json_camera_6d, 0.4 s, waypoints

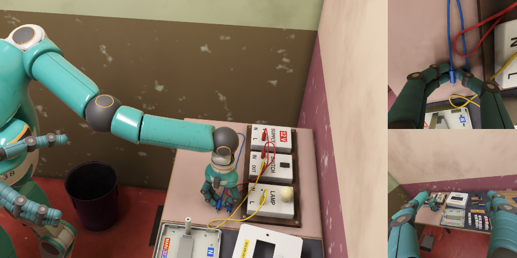R -226 78 719, 93 15 34, 9 79 -60, 126, tips 0 -75 146, 12 74 147, -12 74 147. L 73 201 1227, 0 73 69, 91 29 -30, 10, tips 0 14 144, 12 -13 146, -12 -13 146. Base. Camera 998, 0 -73 -68
{"right": {"position": [-0.226, 0.078, 0.719], "rotation": [0.361, -0.589, -0.723, 0.095, 0.794, -0.600], "gripper": 0.126, "thumb": [0.000, -0.075, 0.146], "index": [0.012, 0.074, 0.147], "middle": [-0.012, 0.074, 0.147]}, "left": {"position": [0.073, 0.201, 1.227], "rotation": [0.419, -0.622, 0.662, 0.908, 0.289, -0.303], "gripper": 0.010, "thumb": [0.000, 0.014, 0.144], "index": [0.012, -0.013, 0.146], "middle": [-0.012, -0.013, 0.146]}, "base": [0.000, 0.000, 0.000]}

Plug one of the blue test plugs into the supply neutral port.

{"right": {"position": [-0.225, 0.078, 0.720], "rotation": [0.362, -0.589, -0.723, 0.095, 0.795, -0.600], "gripper": 0.126, "thumb": [0.000, -0.075, 0.146], "index": [0.012, 0.074, 0.147], "middle": [-0.012, 0.074, 0.147]}, "left": {"position": [0.073, 0.202, 1.229], "rotation": [0.419, -0.621, 0.662, 0.908, 0.291, -0.302], "gripper": 0.000, "thumb": [0.000, 0.007, 0.141], "index": [0.012, -0.006, 0.144], "middle": [-0.012, -0.006, 0.144]}, "base": [0.000, 0.000, 0.000]}
